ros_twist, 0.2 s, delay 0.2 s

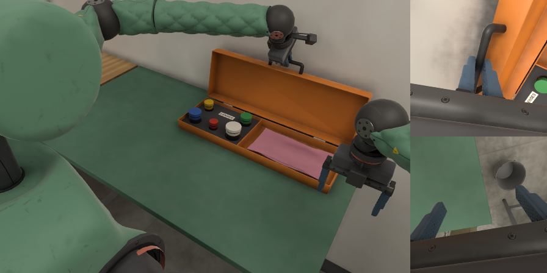R 560 -331 160, 0 0 -100, 0 -100 0, 110. L 941 -1 252, 62 0 -78, -78 1 -62, 12. Camera -16 -333 714, 64 44 -63, 57 -82 1

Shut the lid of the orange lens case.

right_twist: {linear: {x: -0.001, y: 0.000, z: 0.000}, angular: {x: 0.00, y: 0.00, z: 0.00}}
right_gripper: {position: 0.110}
left_twist: {linear: {x: -0.057, y: -0.001, z: 0.008}, angular: {x: -0.02, y: -0.04, z: 0.04}}
left_gripper: {position: 0.008}
